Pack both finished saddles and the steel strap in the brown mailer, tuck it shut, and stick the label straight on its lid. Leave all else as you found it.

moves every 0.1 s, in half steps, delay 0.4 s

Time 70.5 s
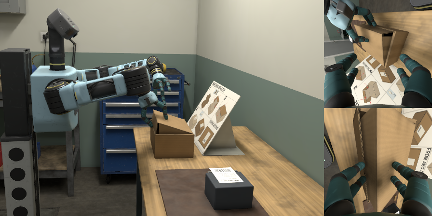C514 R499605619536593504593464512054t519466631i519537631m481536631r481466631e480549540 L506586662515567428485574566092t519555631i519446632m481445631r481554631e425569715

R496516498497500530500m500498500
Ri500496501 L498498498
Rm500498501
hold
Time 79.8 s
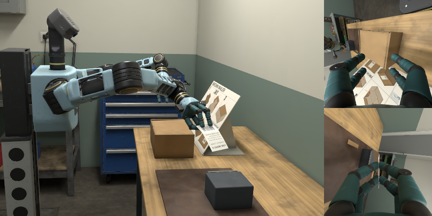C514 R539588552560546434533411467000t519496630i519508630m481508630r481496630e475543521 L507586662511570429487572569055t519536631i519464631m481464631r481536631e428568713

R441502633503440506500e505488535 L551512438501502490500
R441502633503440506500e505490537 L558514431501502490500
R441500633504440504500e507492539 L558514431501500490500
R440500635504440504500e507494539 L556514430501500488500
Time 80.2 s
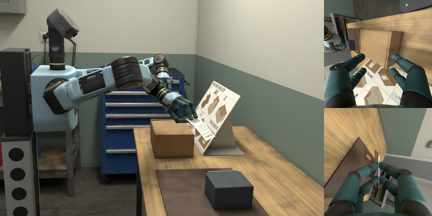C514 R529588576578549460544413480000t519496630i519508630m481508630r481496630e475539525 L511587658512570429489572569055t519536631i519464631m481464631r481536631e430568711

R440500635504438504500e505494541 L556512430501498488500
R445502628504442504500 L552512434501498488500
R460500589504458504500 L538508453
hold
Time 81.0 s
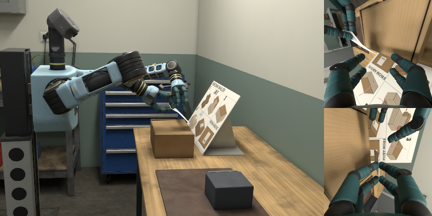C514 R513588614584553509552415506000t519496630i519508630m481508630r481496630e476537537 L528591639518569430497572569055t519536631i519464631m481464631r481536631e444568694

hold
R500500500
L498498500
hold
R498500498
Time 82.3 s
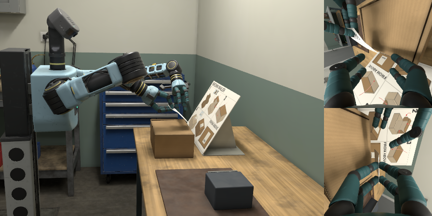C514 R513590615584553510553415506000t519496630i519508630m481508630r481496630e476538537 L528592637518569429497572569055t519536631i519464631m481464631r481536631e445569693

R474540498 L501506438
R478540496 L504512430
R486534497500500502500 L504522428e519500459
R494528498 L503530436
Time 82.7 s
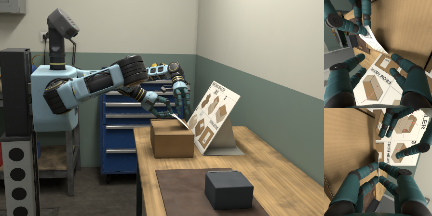C514 R510597615585552510552415506000t519496630i519508630m481508630r481496630e478541540 L529593629517569429498572569055t519536631i519464631m481464631r481536631e447569689

R496516500 L502534456
L498534474
Rt500505498m500487494r500509496 L497532490
L496528496
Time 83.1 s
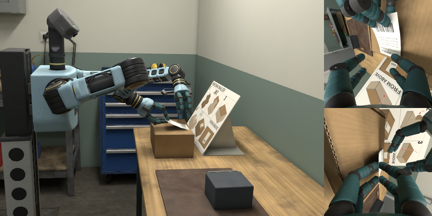C514 R508603614584553510552415506000t519496630i519508630m481508630r481496630e479543542 L530595619517569429498572570055t519536631i519464631m481464631r481536631e450569683

L498518500
Lt500503500
Lt500506500
Lt500507501
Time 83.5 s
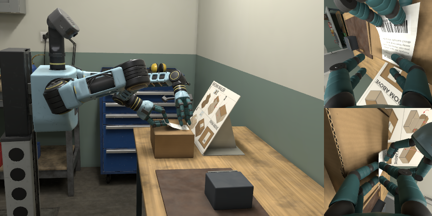C514 R508604614584553509553415506000t519496630i519508630m481508630r481496630e479543542 L531602614517569429498572569053t519533631i519464631m481464631r481536631e451572682

Lt500508501
Rt500504499i500491496m500491496r500507497 Lt500509501r500502501
Rt500501500i500497499m500497499r500502499 Lt500510501
Rt500499500i500501500m500501500r500499500 Lt500511501
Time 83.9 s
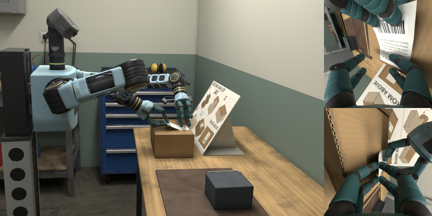C514 R508604614584553510553415506000t519496630i519508630m481508630r481496630e479544542 L531602614517569430498572570050t519531630i519464631m481464631r481535631e451572681

Rt500497500i500503500m500503500r500497500 Lt500512501r500503500
Rt500495500i500505500m500505500r500495500 Lt500512501
Rt500489500i500509500m500509500r500489500 Lt500513501
Rt500488500i500505501m500505501r500488500
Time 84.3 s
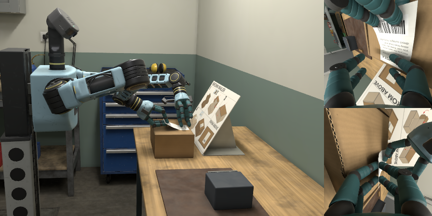C514 R508604614584553510553415506000t519495631i519508631m481508631r481495631e479544542 L531602614517569430498572570052t519532631i519464631m481464631r481535631e451572681

Rt500489500r500489500 Lt500514500
Ri500501500m500501500r500492499 Lt500514500
Rr500495500 Lt500515500r500502500
Rt500502499i500496499m500496499r500504499 Lt500515500
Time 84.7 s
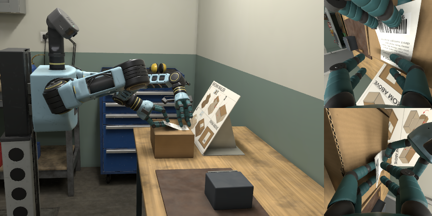C514 R508604614584553510553415506014t519485631i519515631m481515631r481486631e479544542 L531602614517569429498572570052t519533631i519464631m481464631r481536631e451572681

Rt500507498i500491497m500491497r500512497 Lt500516500
Rt500511497i500486495m500486495r500517495
Rr500513496 Lt500516500
Rt500506498 Lt500517500
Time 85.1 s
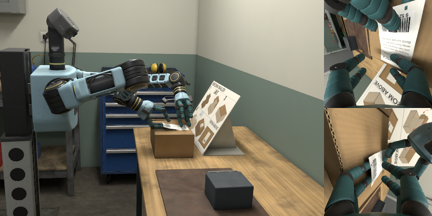C514 R508604614584553510552415506018t519480631i519514631m481515631r481481631e479544542 L531602614517569429497572569053t519534631i519464631m481464631r481537631e451572681

R494498499t500502500i500499500m500498500r500502500
R492498499t500499501i500502502m500500501r500500501
R490498499t500498501i500503502m500502501r500498501 Lt500518500
R490498499t500498501i500503502r500498501 Lr500500501
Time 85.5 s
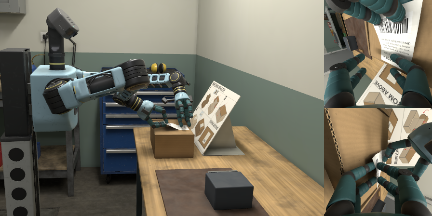C514 R508605614584553510553415506000t519489629i519504627m481505628r481491628e479544542 L531602614517569429497572569053t519534631i519464631m481464631r481537631e451572681

R488498499i500503502m500503502 Lt499519500
R486496499
R482496498i500502501 Lr500499500
R478496498500500500500t500501500m500501501 Lt499519499r500500499
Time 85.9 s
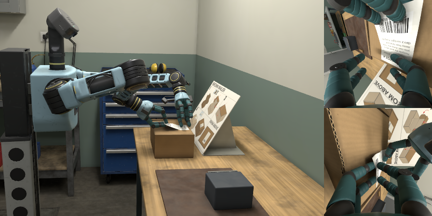C514 R507604614584553509553415506004t518487630i519507629m481507629r481489630e479544542 L531602614517569429497572569054t519534631i519464631m481464631r481537631e451572681

R474494498 Lt499519499
R470494497 L498512500t499520499
R466494497
R462494497
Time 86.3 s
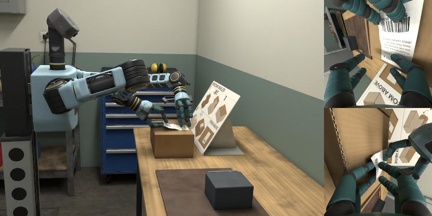C514 R506604614584553509552415506006t518486631i519508630m481509630r481487631e479544542 L531602614517569429497572569054t519535631i519464631m481464631r481536632e451572681

R458494496 Lr500499500
R456494496r500501500e497492512
R464494497
R480496496t500497500i500507501m500507500r500497499 Lt499517499
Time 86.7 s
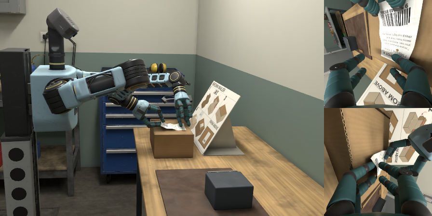C514 R501604614585552509552415506007t518486631i519509630m481509631r481487631e479543543 L530601614516569430497572570056t519537631i519464631m481464631r481537631e451572681

hold
Lt500516500
hold
Lt500516500
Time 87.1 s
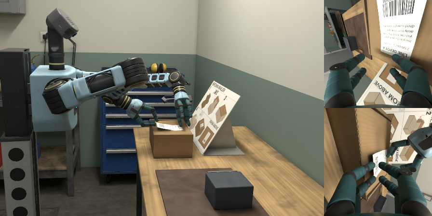C514 R495603613585553510552415506009t518486631i519511631m481511631r481487631e478542545 L530601614517569430497572570057t518538631i519464631m481464631r481536631e451572681

Lt500516500
hold
R502502500 Lt500515500
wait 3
R504470478500498500500t500494500i500507500m500507500r500494500 L504506498
R512442455500496502500t500488500i500512500m500512500r500488500 L506496497
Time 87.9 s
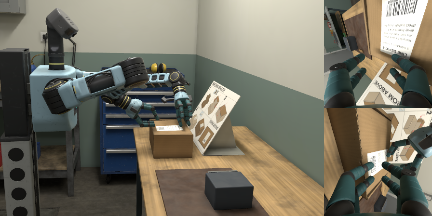C514 R496603613584553509552415506016t518484631i519516631m481516631r481484631e479543545 L530601614517569430497572570056t519537631i519464631m481464631r481536631e451572681

R524434428497486508500 L504486496498500500500t500515499
R533448414497476514500i500508500e454486334 L498478498498500504500t500513499
R538460407495470516500e435506318 L470478497499500510500t500509499
R536464405495468516500e419530321 L438480495499500514500t500503500
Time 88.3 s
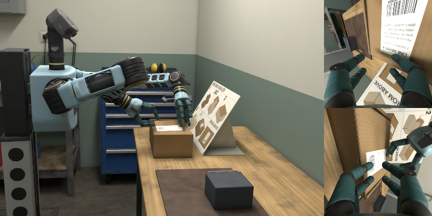C514 R497597609584553511553415507030t518476631i519522631m481523631r481477631e478540539 L531601614516569430497572570059t519540632i519464631m481464631r481536631e451571680

R534464403495466516500e403548337 L410488494499500512500t500492500
R536464403495466516500 L398498493t500487500
R540464403495468516500 L414514495t500488500
R540466409495470516500 L440524497
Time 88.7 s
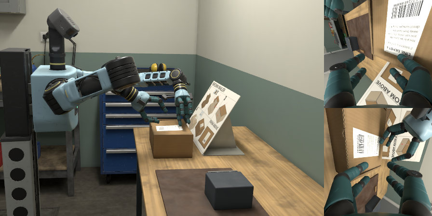C514 R504590593575562524559421520040t518472631i519528631m481528631r481472631e468540509 L525597613513570429492572569069t519550631i519464631m481464631r481536631e450570683

R527476438497478512500 L470530499
R513488469 L486530501e496510506
L494528501
L496522504
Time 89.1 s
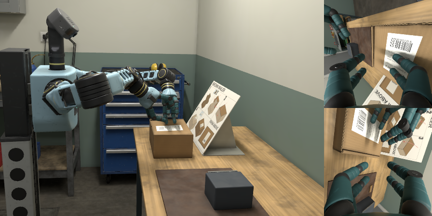C514 R510585578564569534561427533040t518472631i519528631m481528631r481472631e451551487 L513599612512570429491572569057t519537631i519464631m481464631r481536631e444573694

L498516502r500502500
L498514498r500505501
Lt500506501r500507501
L498510496t500507501r500509501
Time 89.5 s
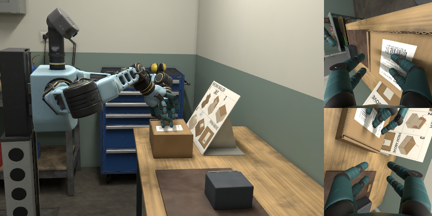C514 R512584574560571537561429536040t518472631i519528631m481528631r481472631e448554484 L511603612511569429491572569052t519532630i519464631m481464631r481531630e443574695

Lt500508501r500510502
R500500500 Lt500509501r500511502
L498502496t500510501r500513502
L498494496t500511501r500513501
L498482498t500511501r500514501
L498470502
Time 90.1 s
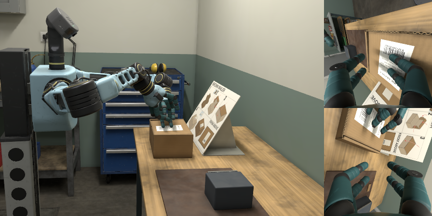C514 R512584574561571537561429536040t518472631i519528631m481528631r481472631e448553485 L511604612511570429491572569051t518532631i519464631m481464631r481531630e443574695

L494446522r500510500
L490430543t500497499i500504499m500504499r500495499
L486436569t500490499i500510499m500509499r500485499e477474536
L482458591t500487499i500515498m500514498r500478498e468484545
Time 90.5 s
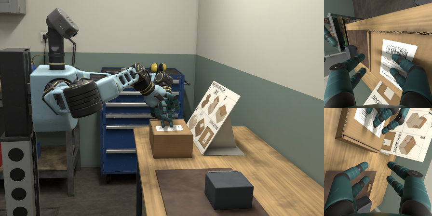C514 R512584574560571537561429536040t518472631i519528631m481528631r481472631e448553484 L511600612511570429491572569062t518542632i519464631m481464631r481542632e444574695

L481474603t500499500i500497500m500497500r500500499e460492551
L481482609t500502500r500504500e460498547
L481484609e460498543
L479484609t500501500e458496541
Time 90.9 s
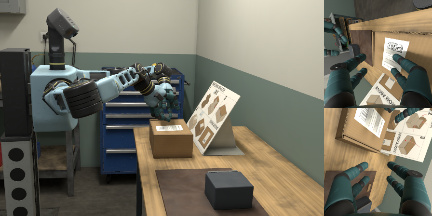C514 R512584574560571537561429536040t518472631i519528631m481528631r481472631e448554484 L509591622511570429491572569047t518534631i519471631m481471630r481532631e440570701

L479484609
L481484603
L486490573
hold
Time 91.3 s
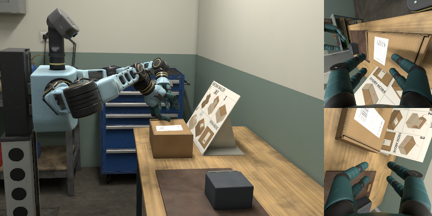C514 R512584574560571537561429536040t518472631i519528631m481528631r481472631e448554484 L506587643511569429491572569055t518536631i519465631m481465631r481536631e432569709

hold
hold
hold
hold
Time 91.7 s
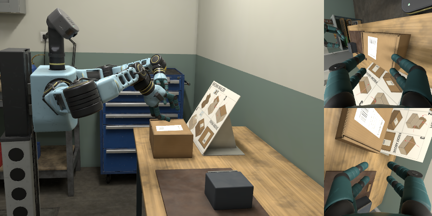C514 R512584574560571537561429536040t518472631i519528631m481528631r481472631e448554484 L504586654511569429491572569056t518536631i519464631m481464631r481536631e426569713

hold
R496498500
hold
R496498500
